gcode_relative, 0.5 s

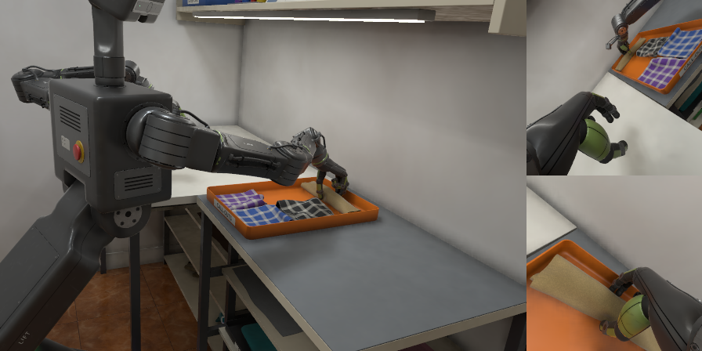R 712 -95 828, 6 -3 -100, 96 -27 6, 51, tips 15 13 125, 24 79 127, 6 79 126, -10 41 63, -22 40 55. L 346 297 986, 17 1 -99, -83 54 -14, 40, tips 15 -19 124, 24 -74 125, 7 -74 126, -10 -40 66, -21 -39 60. Base. Camera -395 -965 1318, 65 70 -30, 75 -66 7

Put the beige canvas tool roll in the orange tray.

T1 G91 G1 X-1.4 Y0.0 Z0.7 A-0.7 B-1.0 C0.0 S68.0
T1 M100 (thumb) -0.1 0.4 0.2
T1 M100 (index) 0.1 5.1 -0.6
T1 M100 (middle) 0.1 5.9 -0.1
T1 M100 (ring) 0.1 -1.1 0.5
T1 M100 (little) 0.0 0.5 3.1
